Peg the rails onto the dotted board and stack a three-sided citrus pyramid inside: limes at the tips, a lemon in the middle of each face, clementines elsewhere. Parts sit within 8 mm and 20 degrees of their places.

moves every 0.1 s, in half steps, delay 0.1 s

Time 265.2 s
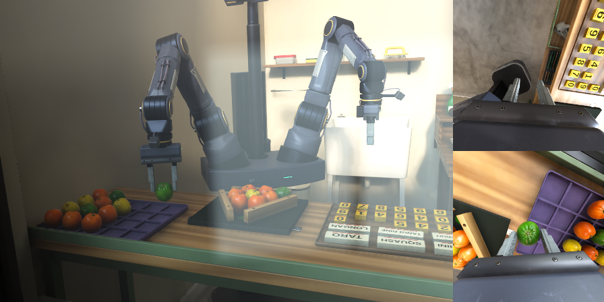C511 R452578534500600500400500494051e454478600 L614562587500600500470500405036e605466655

R628492499499520498500
R628494499499520498500
R625496498500520500500
R619504499500518500500
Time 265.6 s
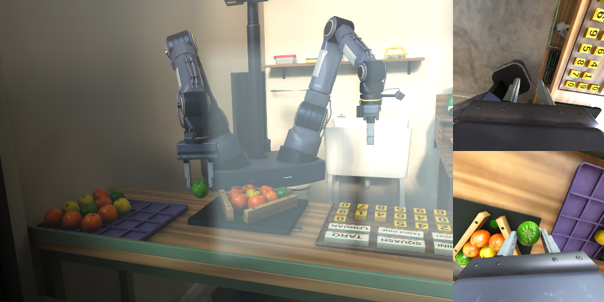C511 R478577533500600500400500508051e463477598 L614562586500600500470500405036e605466655

R612516498499518498500
R585532500499514498500
R555546499500508500500
R528550500
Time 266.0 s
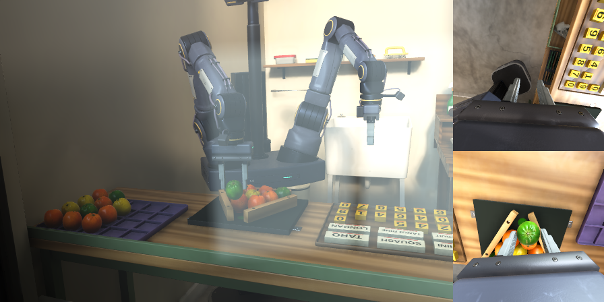C511 R501580532500600500402500520051e474479593 L614562587500600500470500405036e605466655

R508546502
R499536503499500498500
R497528502
R498516501
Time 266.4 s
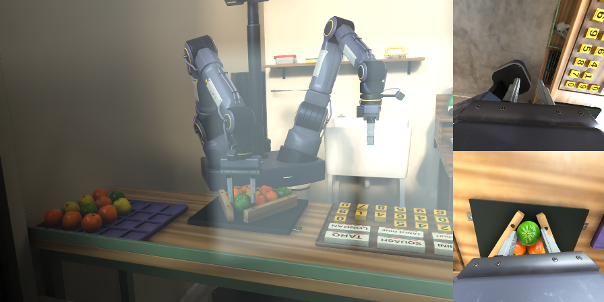C511 R504590532500600500402500521051e478482588 L614562587500600500470500405036e605466655

hold
hold
R499498503
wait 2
R498498504
hold
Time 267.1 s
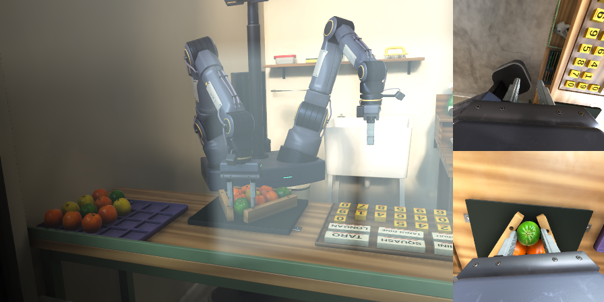C511 R504592532500600500402500521051e478483587 L614562587500600500470500405036e605466655

hold
hold
R498500501500500500511
hold
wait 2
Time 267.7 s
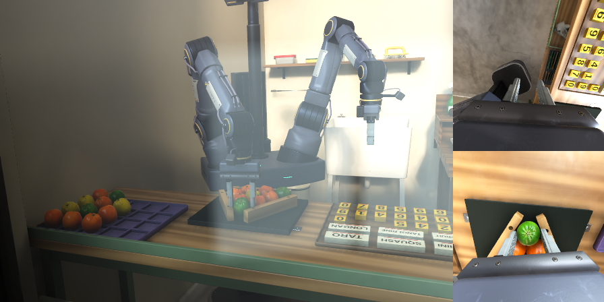C511 R504592532500600500402500521056e478483587 L614562587500600500470500405036e605466655

R501496502
R498480504
R490464506
R459458521500496500500
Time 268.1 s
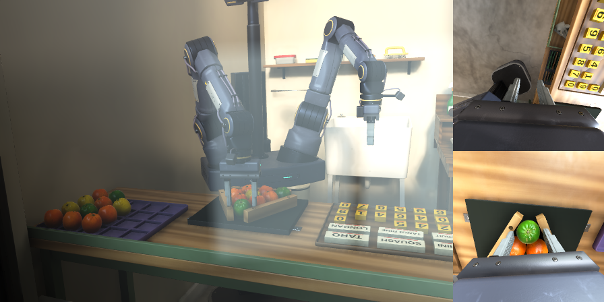C511 R504591532500600500402500521062e478482587 L614562586500600500470500405036e605466655

R424462536500490500500
R397478549500486500500
R386494554500484500500
R382504556500484500500
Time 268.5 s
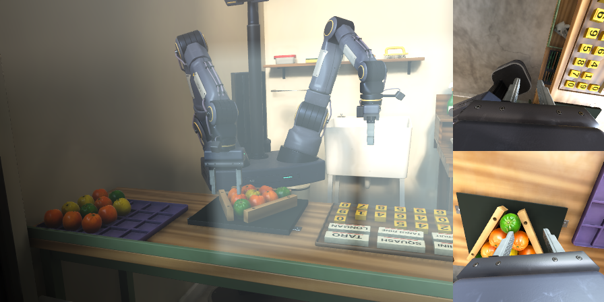C511 R490584539500600500401500515062e468477597 L614562587500600500470500405036e605466655

R383504557500484500500
R381504558500482500500
R381504558501482502500
R384504555501484502500
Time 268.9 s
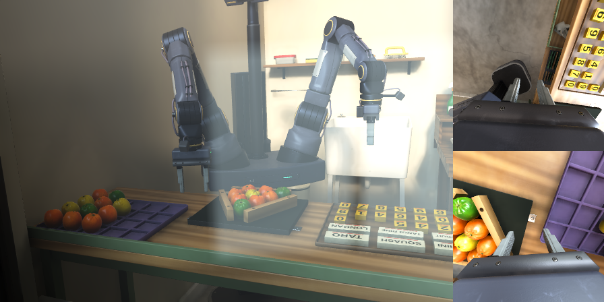C511 R466585550501600500400501503062e457473608 L614562587500600500470500405036e605466655

R382502556501484502500
R384502555500484500500
R381504558500484500500
R383504557500484500500
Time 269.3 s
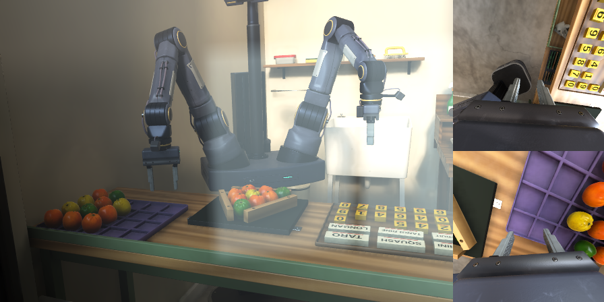C511 R442586561500600500400500491062e450472617 L614562587500600500470500405036e605466655

R385504556501484502500
R384502555501484502500
R393502551500484500500
R412502543498486501500
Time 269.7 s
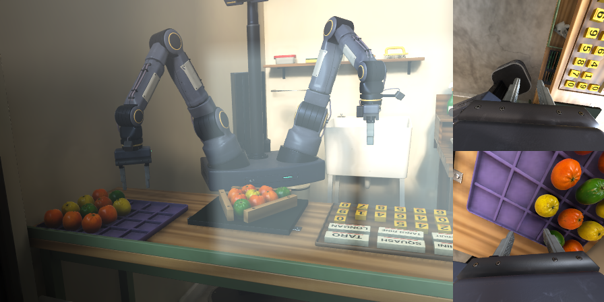C511 R417587573500600500402500480062e446473620 L614562587500600500470500405036e605466655

R435502535498490501500
R459500521501494502500
R479500512501496502500
R494500506
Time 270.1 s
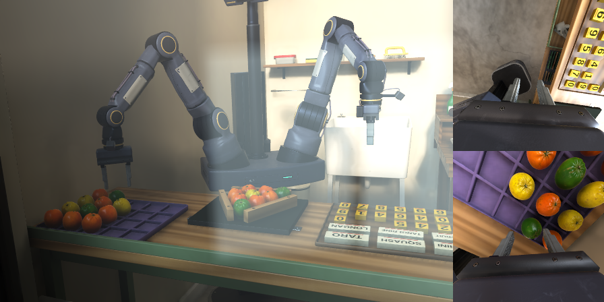C511 R402588580500600500404500473062e442475620 L613562587500600500470500405036e605466655

R498498504
hold
R501498502
hold
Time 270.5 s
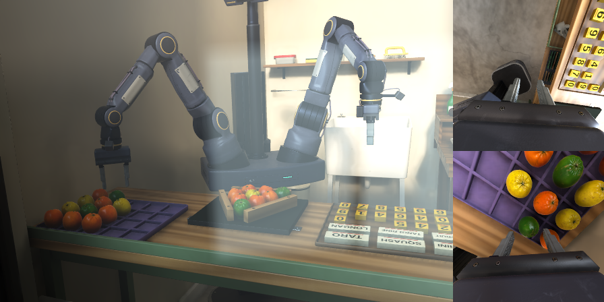C511 R401588580500600500404500472062e442475620 L613562586500600500470500405036e605466655

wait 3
R501516502
R499532503500500500496
R499540503
R501536502
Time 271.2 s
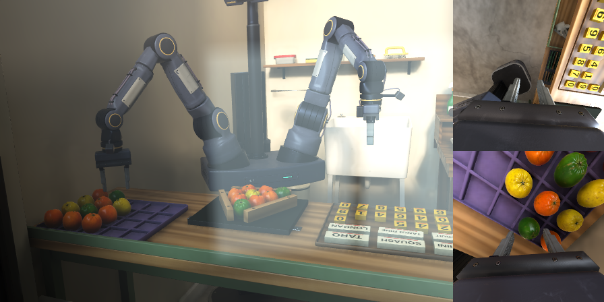C511 R401591580500600500404500472062e441476618 L614562587500600500470500405036e605466655

R501522502500500500496
hold
R499498503500500500496
hold
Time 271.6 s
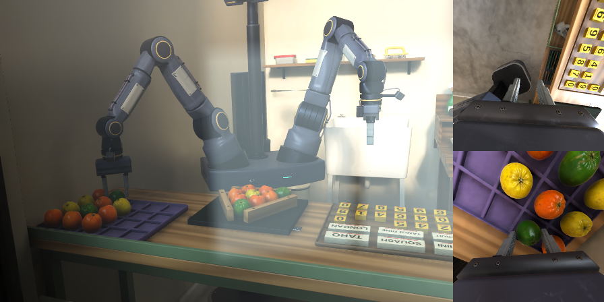C511 R401596580500600500404500472054e439478615 L613562586500600500470500405036e605466655

hold
hold
R501484502498500501496
R504468502
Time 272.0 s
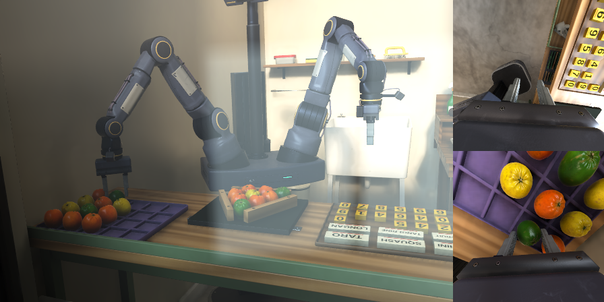C511 R401596580500600500404500472052e439478615 L613562586500600500470500405036e605466655

R513448502500496500500
R528434500500490500500
R564436496500488500500
R597450493500488500506
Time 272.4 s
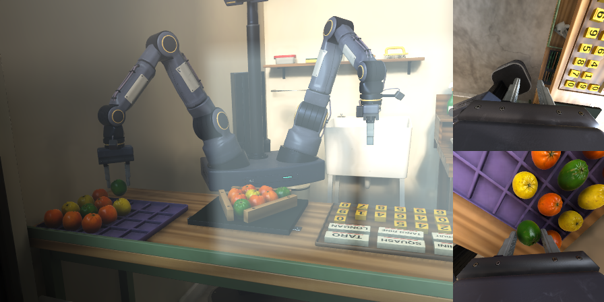C511 R405585580499600500405499468051e443474621 L613562586500600500470500405036e605466655

R620468492500486500500
R625482493499486498500
R625488493501488497500
R624488492501488497500
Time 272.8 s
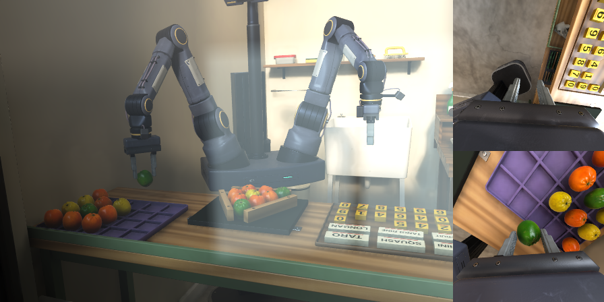C511 R429579578499600500409499459051e450469632 L614562587500600500470500405036e605466655

R629488491500488500500
R624490492500488500500
R627492492499488498500
R626494491501488497500
